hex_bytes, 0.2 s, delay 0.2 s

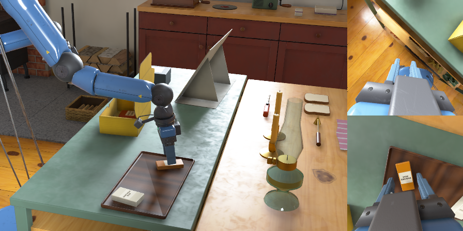R 8 773 1439, 14 99 2, 18 0 -98, 62. L -412 701 2061, 41 90 13, 31 0 -95, 30. Base. Camera 819, 1 40 92, 100 -3 0

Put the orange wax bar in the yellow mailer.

7F27FD864800800800577800800800800800800AEB800800800
